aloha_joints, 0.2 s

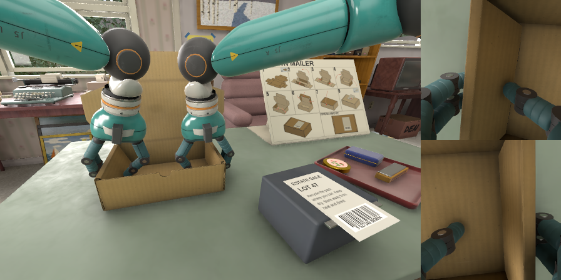R joints 92 43 -81 88 -109 77 -21, 551 -110 23, 17 -8 -98, -3 -100 7, 53, tips 0 -37 146, 12 33 147, -12 32 146. L joints 101 33 -89 80 -107 83 -16, 558 83 39, 19 26 -95, 6 -97 -25, 27, tips 0 22 144, 12 -22 146, -12 -22 146. Torso joints 436. Base. Camera 192 -24 250, 89 -24 -39, -26 -97 0
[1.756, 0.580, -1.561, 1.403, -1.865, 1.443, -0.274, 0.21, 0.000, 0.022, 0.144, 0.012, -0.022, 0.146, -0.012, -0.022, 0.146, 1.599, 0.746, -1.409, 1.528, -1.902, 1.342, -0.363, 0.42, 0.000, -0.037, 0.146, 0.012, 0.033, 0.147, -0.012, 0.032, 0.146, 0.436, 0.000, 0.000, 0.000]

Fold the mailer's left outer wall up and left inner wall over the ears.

[1.757, 0.575, -1.562, 1.392, -1.863, 1.449, -0.278, 0.07, 0.000, 0.018, 0.144, 0.012, -0.017, 0.145, -0.012, -0.016, 0.145, 1.597, 0.736, -1.419, 1.519, -1.906, 1.346, -0.365, 0.44, 0.000, -0.039, 0.147, 0.012, 0.034, 0.147, -0.012, 0.033, 0.146, 0.436, 0.000, 0.000, 0.000]
